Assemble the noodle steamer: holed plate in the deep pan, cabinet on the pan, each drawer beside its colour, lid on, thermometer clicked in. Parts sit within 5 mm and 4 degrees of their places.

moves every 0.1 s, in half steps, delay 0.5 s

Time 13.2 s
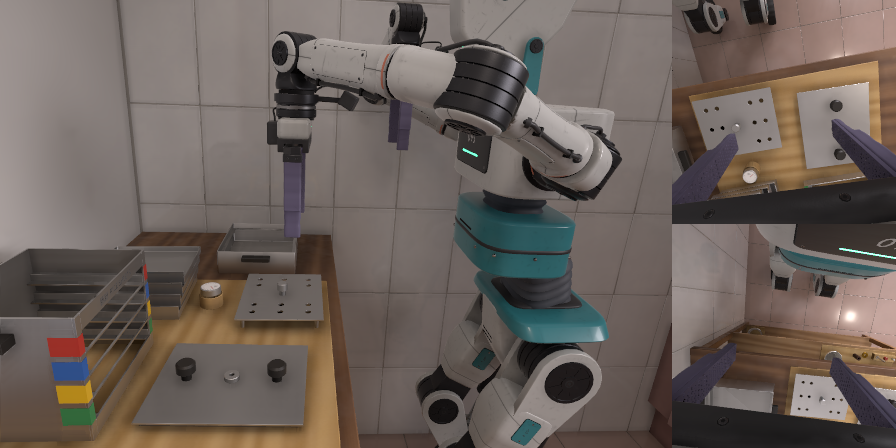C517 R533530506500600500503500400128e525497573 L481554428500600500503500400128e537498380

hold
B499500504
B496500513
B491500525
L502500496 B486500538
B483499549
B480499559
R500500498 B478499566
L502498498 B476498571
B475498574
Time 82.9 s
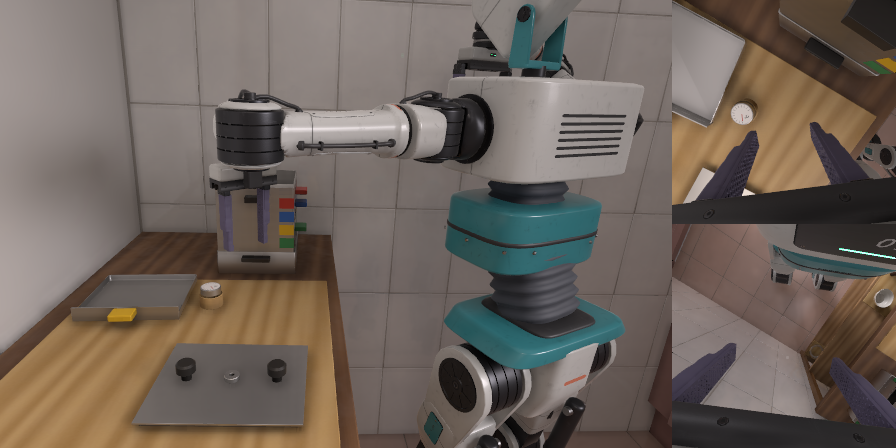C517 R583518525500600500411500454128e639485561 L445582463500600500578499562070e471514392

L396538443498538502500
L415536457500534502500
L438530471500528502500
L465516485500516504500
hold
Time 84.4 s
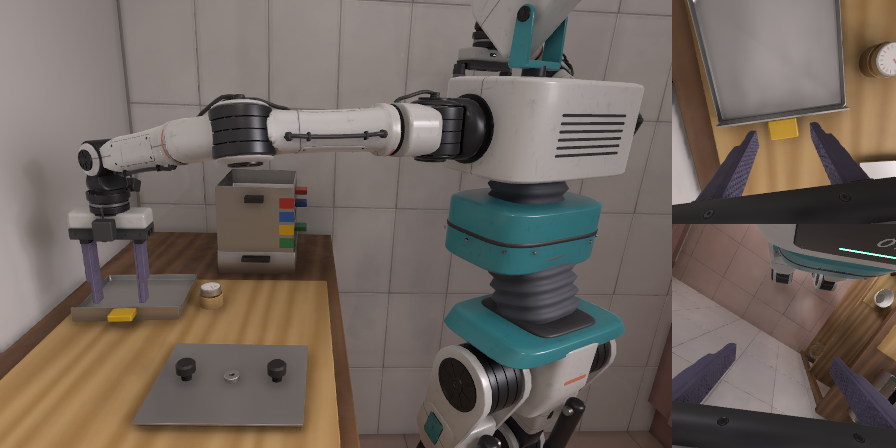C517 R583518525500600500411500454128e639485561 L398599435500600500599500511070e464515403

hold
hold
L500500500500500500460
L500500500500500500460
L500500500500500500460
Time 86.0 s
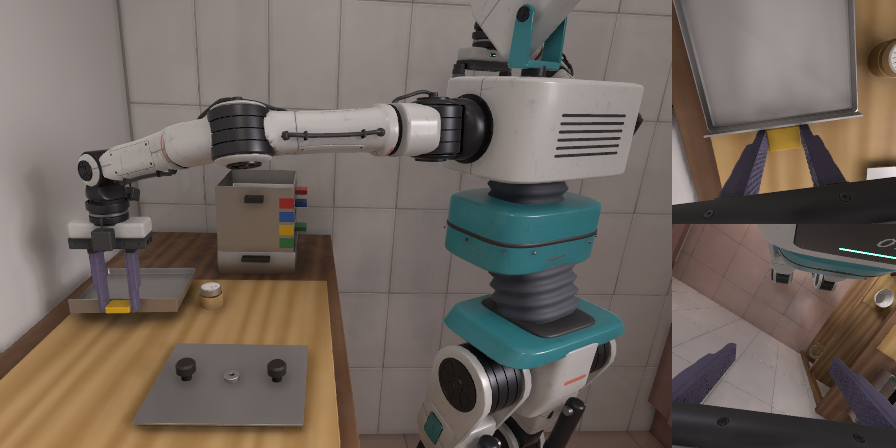C517 R583518525500600500411500454128e639485561 L399598435500600499599500514043e465515403

L602488531502444498500e530510458
L610492533502444498500e527506464
L615492538502446498500e525502468
L621486540502446498500e518502479
L621476540502448496500e513506485
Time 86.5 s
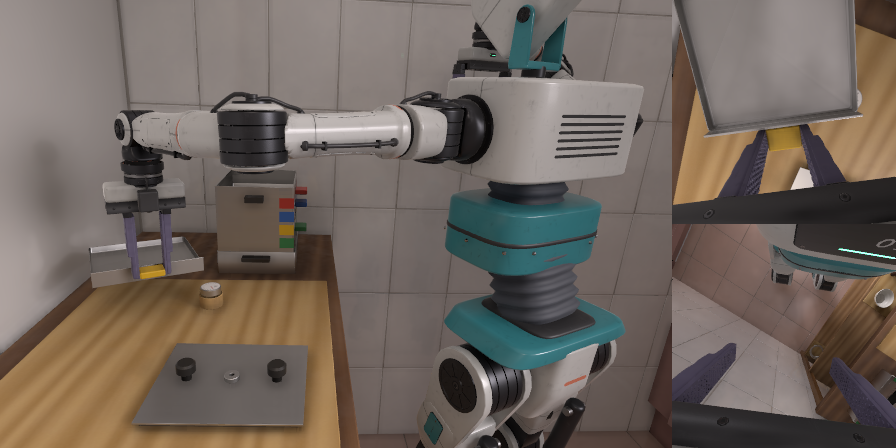C517 R583518525500600500411500454128e639485561 L418585441499600499580501560043e472515389

L615460542502452496500e502504498
L609446541502458498500e491498513
L603432543500462498500e478498526
L597422542500468498500
L593418544500472498500
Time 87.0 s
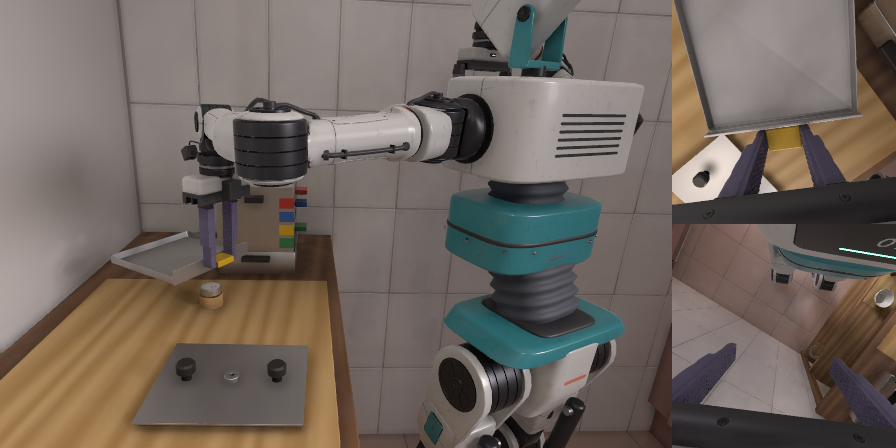C517 R583518525500600500411500454128e639485561 L449581451499600500540501592043e478516381

L593418546502476498500
L593418546500480498500
L594424550500484498500
L598432558500488498500e458446619
L603446565500494496500e471436630
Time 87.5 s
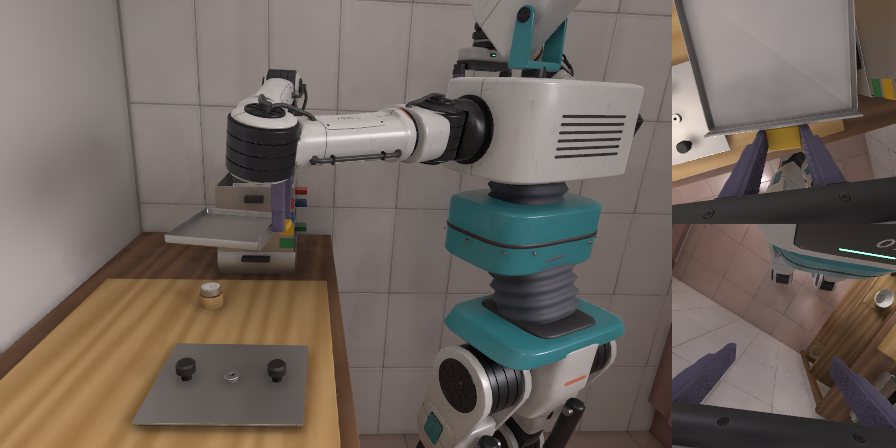C517 R583518525500600500411500454128e639485561 L476562462499600500505500600043e472515390

L606460571e486432639
L606482575500502498500e502440645
L604502579500504498500e518450646
L600522583500506498500e528466641
L591542586500508498500e537482632
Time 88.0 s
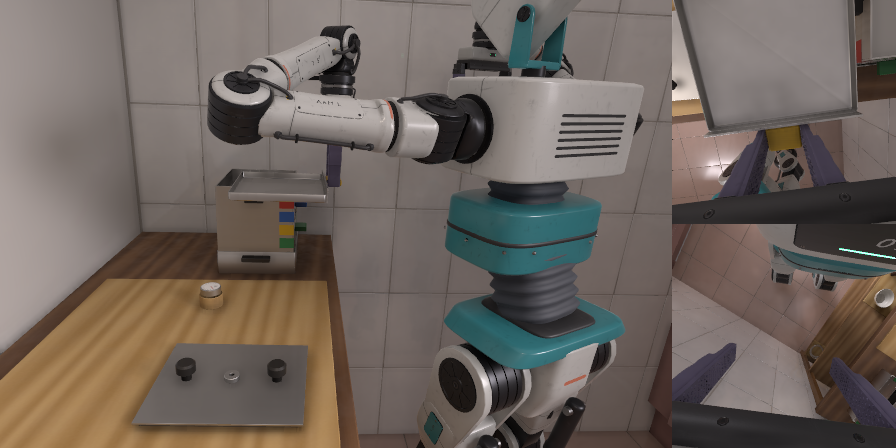C517 R583518525500600500411500454128e639485561 L501543476499600500490500600043e461503419

L575562587500508498500
L557578587500506498500
L537588587502504500500
L515594588502504500500
L493594586502504500500
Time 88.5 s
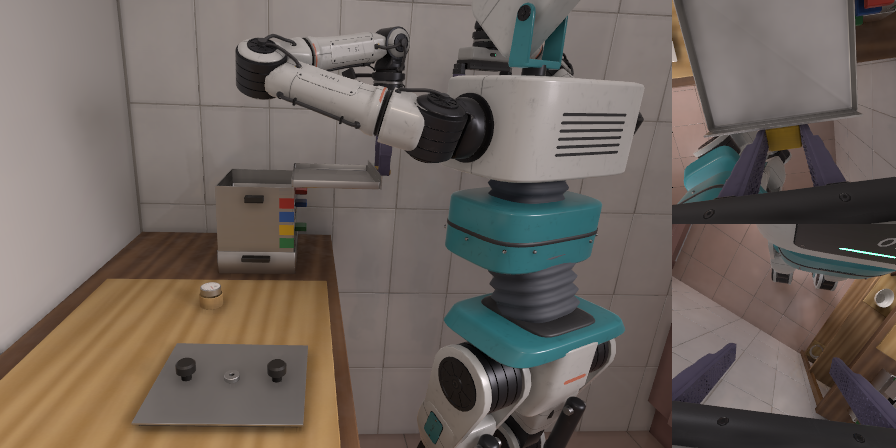C517 R583518525500600500411500454128e639485561 L528546497500600500494500600043e466491457

L473590584500506500500
L461572577500506500500
L459550563
L468530542502502502500
hold
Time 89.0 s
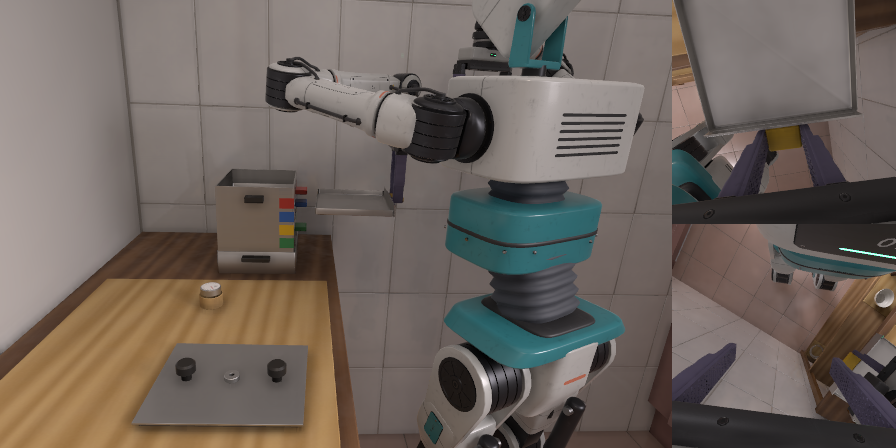C517 R583518525500600500411500454128e639485561 L535570520500600500499500600043e473502477

L498504504
hold
hold
hold
L484498501
